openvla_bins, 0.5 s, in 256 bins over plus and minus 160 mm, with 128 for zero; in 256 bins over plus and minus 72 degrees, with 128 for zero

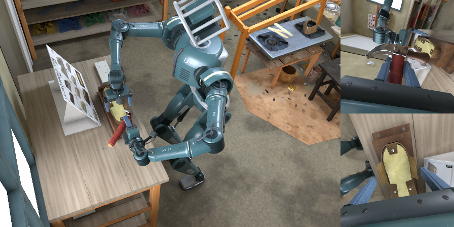R -264 -38 1767, -6 63 78, -92 28 -29, 108. L -198 34 1552, -39 -70 59, -2 65 76, 30. Base. Camera 1476, 7 -64 -77

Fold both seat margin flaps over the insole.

129 137 133 127 128 128 157 128 128 128 128 128 128 0 128 128 128
